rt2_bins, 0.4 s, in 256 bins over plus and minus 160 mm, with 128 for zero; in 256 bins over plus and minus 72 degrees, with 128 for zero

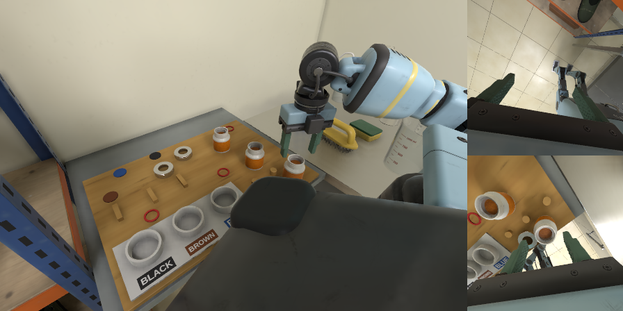R 244 -518 115, 0 0 -100, -70 -71 0, 66. L 261 344 294, 0 0 -100, 0 -100 0, 110. Base. Head -56 40. Camera 143 -71 452, 43 -64 -64, -83 -55 0

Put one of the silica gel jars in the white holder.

0 127 128 116 128 128 128 102 128 128 128 128 128 128 0 128 128 128 128 128
